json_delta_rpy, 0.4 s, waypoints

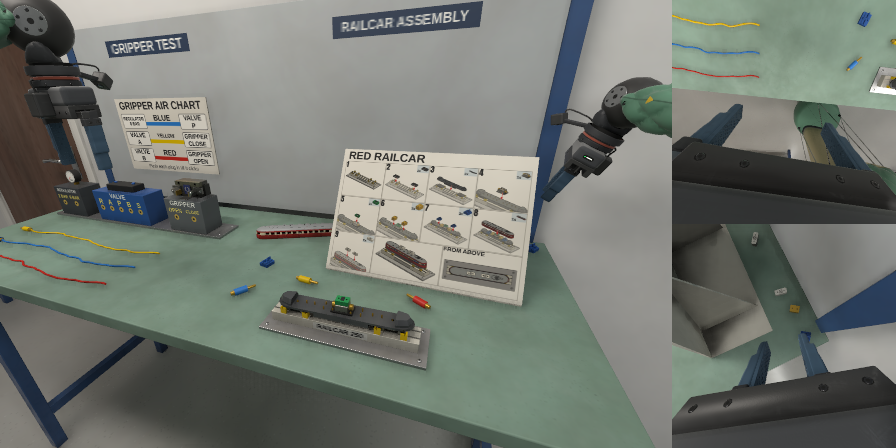R 972 -281 178, 12 42 -90, 99 -14 7, 40. L 454 505 298, 0 0 -100, 0 -100 0, 110. Base. Camera 156 -158 405, 81 42 -40, 45 -89 -3

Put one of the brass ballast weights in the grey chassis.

{"right": {"position": {"x": 46.2, "y": 75.3, "z": -123.4}, "rotation": {"roll": 8.2, "pitch": 0.0, "yaw": -23.8}}, "left": {"position": {"x": -0.4, "y": 0.4, "z": 0.3}, "rotation": {"roll": 0.1, "pitch": -0.1, "yaw": 0.0}}, "base": {"forward": 0.1, "left": 0.0, "turn_left": 0.0}}
